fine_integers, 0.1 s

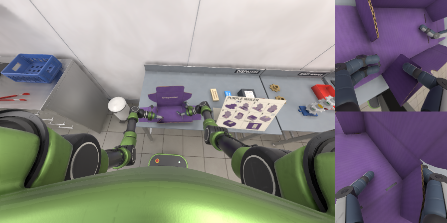R 594 -80 32, 54 67 -51, 84 -43 32, 76, tips 0 -47 145, 12 46 147, -12 46 147. L 480 104 38, 25 -51 -82, -29 -85 44, 45, tips 0 32 129, 12 -30 131, -12 -30 131. Base. Camera 93 4 944, 44 3 -90, 7 -100 0
59393,-7969,3168,-20272,-15067,-13945,7608,0,-4708,14547,1152,4615,14694,-1151,4605,14705,47982,10350,3836,25817,-2937,4420,4491,0,3163,12900,1151,-3050,13083,-1151,-3025,13068,0,0,0

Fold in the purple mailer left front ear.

59192,-7954,2473,-20373,-15228,-14037,7336,0,-4826,14638,1151,4006,14718,-1152,4405,14704,49872,11576,4066,24480,-3468,5846,4552,0,3155,12937,1152,-3015,13089,-1152,-3000,13040,2,10,1
